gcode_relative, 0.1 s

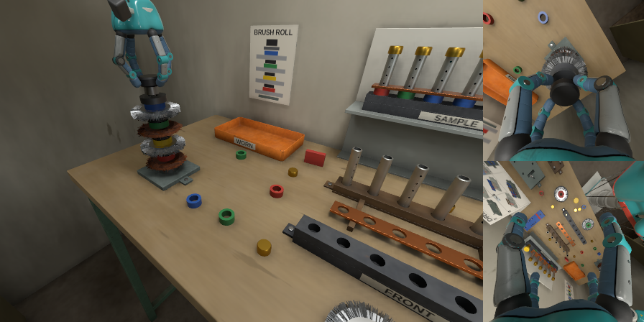R 354 -270 558, 0 0 -100, 0 100 0, 126, tips 0 -73 123, 72 0 123, 0 72 123, -72 0 123. L 461 408 225, -1 -1 -100, -99 13 0, 45, tips 0 29 123, 29 0 123, 0 -29 123, -30 0 123. Base. Head 28 31. Camera 156 42 303, 75 40 -52, 47 -88 0

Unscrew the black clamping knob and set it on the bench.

T2 G91 G1 X0.0 Y0.0 Z0.0 A0.0 B0.0 C0.0 S37.0
T2 M100 (thumb) 0.0 -1.7 0.0
T2 M100 (index) -1.6 0.0 0.0
T2 M100 (middle) 0.0 1.4 0.0
T2 M100 (ring) 1.4 0.0 0.0
